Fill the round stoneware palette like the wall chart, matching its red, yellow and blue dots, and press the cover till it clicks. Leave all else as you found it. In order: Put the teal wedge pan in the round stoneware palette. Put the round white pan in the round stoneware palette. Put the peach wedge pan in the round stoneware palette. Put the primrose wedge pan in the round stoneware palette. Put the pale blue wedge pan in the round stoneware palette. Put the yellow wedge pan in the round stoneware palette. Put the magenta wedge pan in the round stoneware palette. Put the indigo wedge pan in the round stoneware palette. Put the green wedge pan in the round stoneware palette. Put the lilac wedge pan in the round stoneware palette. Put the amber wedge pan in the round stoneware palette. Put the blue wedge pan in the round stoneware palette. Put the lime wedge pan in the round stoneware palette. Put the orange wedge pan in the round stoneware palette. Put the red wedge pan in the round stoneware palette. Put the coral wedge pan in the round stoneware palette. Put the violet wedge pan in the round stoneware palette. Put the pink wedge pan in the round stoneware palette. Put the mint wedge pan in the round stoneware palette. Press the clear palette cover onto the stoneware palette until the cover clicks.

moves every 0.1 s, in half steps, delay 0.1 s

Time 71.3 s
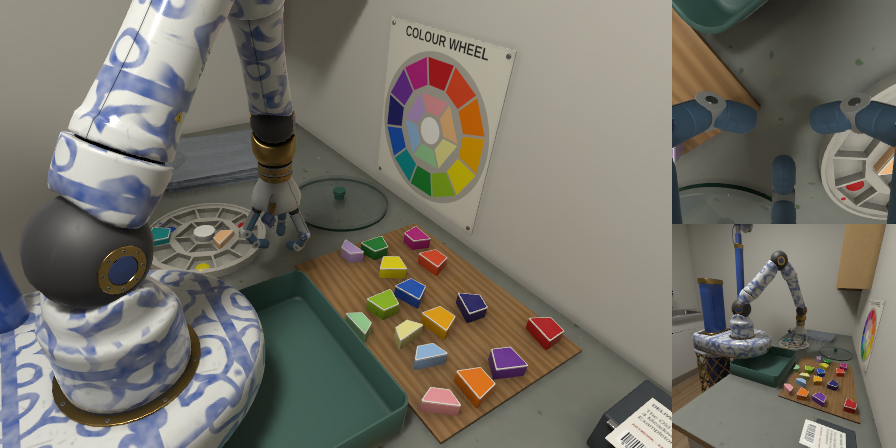C534 R480634422500600501417499556039t500472633i524513633m476513633e472504378

R610490423498518499500
R608496423499518498500
R610506423500518500500
R610514423500518500500
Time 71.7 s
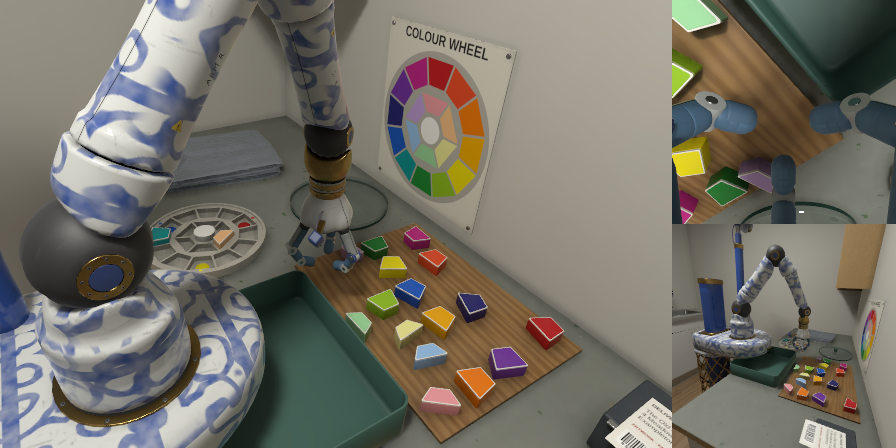C534 R503632405500600501425499566039t500472633i524513633m476513633e481502366

R608524423498516499500
R603532427498516499500
R590536437499516498500
R574536448499512498500
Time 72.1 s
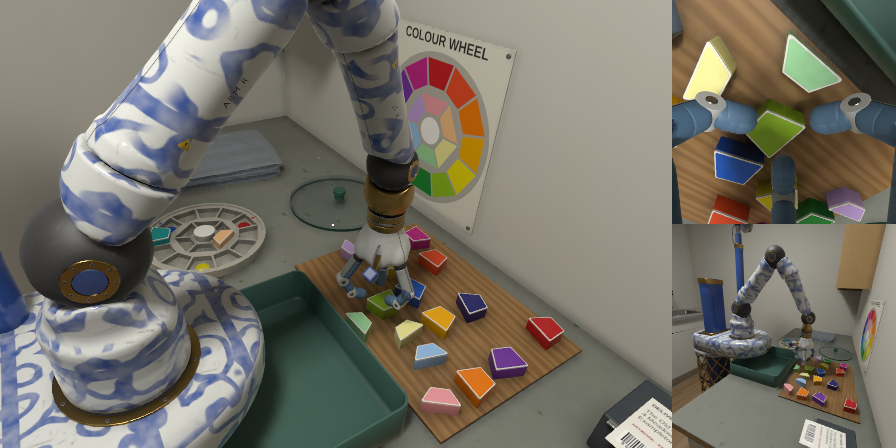C534 R525638389499600500434500575039t500472633i524513633m476513633e493506358

R550528466499508498500
R530518481
R512508492499502498500
hold
